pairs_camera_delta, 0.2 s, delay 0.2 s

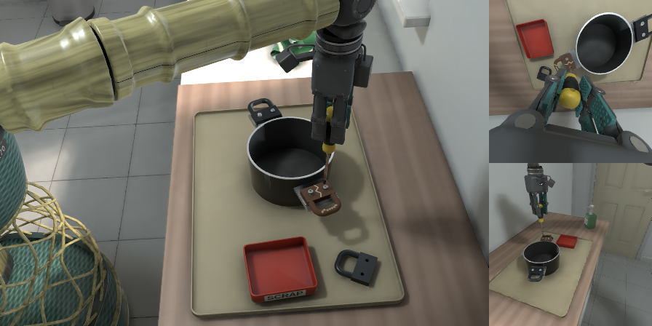R 137 -62 861, 5 68 73, 32 -70 63, 27. Camera 836, -5 -68 -73

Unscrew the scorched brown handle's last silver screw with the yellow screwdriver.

position x=-2 y=+0 z=-1 rotation rx=+2.6 ry=+34.8 rz=+37.1 grip=-9
